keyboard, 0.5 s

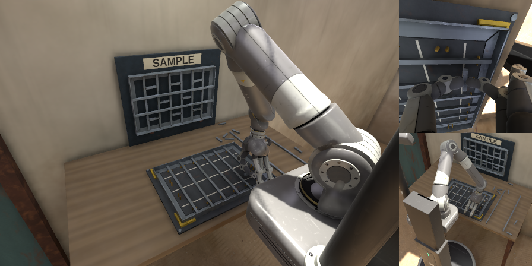R 238 641 698, -8 97 -24, 51 -17 -84, 3, tips 0 -15 157, 30 106 171, 0 11 160, -30 98 175. Base. Camera 680, 2 53 85, 100 -3 0

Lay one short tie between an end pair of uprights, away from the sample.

> d1 f6 x3
